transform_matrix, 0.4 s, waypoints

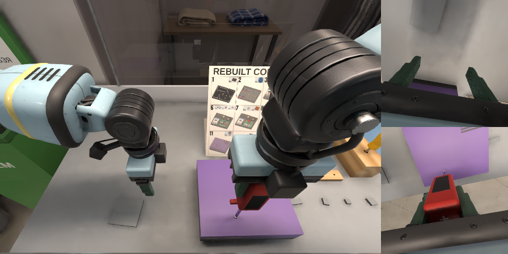R 284 -111 230, 0 0 -100, 0 -100 0, 42. L 373 100 111, 0 0 -100, 100 1 0, 85. Base. Head 0 48. Camera 162 0 521, 68 0 -74, 0 -100 0
right matrix: 1.000 0.004 0.004 0.284 0.004 -1.000 -0.003 -0.111 0.004 0.003 -1.000 0.230; gripper: 0.042
left matrix: -0.009 1.000 0.004 0.373 1.000 0.009 0.002 0.100 0.002 0.004 -1.000 0.111; gripper: 0.085
base: 0.000 0.000 0.000
head: 0.001 0.829

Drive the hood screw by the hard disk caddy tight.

right matrix: 1.000 0.004 0.003 0.284 0.004 -1.000 -0.002 -0.112 0.003 0.002 -1.000 0.225; gripper: 0.030
left matrix: -0.009 1.000 0.004 0.374 1.000 0.009 0.002 0.100 0.002 0.004 -1.000 0.111
